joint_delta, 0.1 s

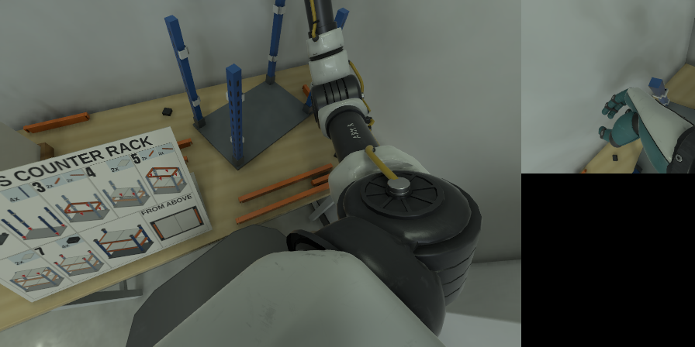R joints 59 42 87 49 -86 97, 656 -440 373, 64 69 -34, 49 -70 -52, 23, tips 15 28 124, 24 66 126, 6 65 125, -10 40 66, -22 39 60. Torso joints 254. Base. Head -38 57. Camera 100 -48 592, 32 -33 -89, -62 -78 7

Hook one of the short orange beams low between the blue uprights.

R497521505434495567501t500500500i500500500m500500500r500500500l500500500 B500500500 E500499
